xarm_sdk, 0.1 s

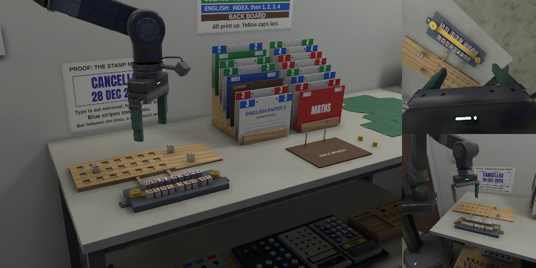R 457 -375 1038, 1 0 -100, -94 -33 -1, 110. Base. Camera -112 -1001 1343, 72 60 -36, 64 -77 0
arm.set_servo_cartesian([456.8, -375.3, 1038.3, -179.7, -0.1, -70.5])
arm.set_gripper_position(850)
base.move(0.0, 0.0, 0.0)

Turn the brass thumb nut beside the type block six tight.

finish()
